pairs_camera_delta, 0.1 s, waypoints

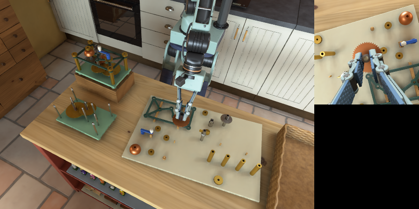R 96 37 832, -12 85 51, -94 -26 20, 15. Base. Camera 1703, 1 -63 -77

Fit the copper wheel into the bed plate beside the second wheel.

position x=-84 y=-21 z=-3 rotation rx=-0.3 ry=+7.0 rz=+9.2 grip=-15 | base forward=+0 left=+0 turn_left=+0.0
